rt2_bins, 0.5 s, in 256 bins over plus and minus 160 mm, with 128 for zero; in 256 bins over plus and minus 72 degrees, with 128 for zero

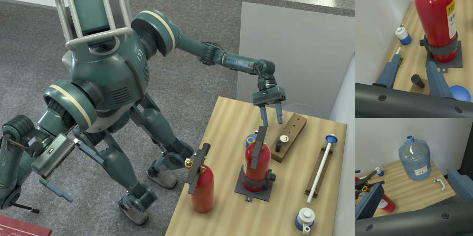R 335 -381 487, 89 10 -44, 10 -99 -2, 110. L 550 249 190, 61 -68 -42, -76 -34 -55, 46. Base. Camera 860 -541 1321, -43 43 -80, 78 62 -9

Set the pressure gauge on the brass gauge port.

0 128 128 128 128 128 128 0 147 162 82 121 163 137 148 128 128 128
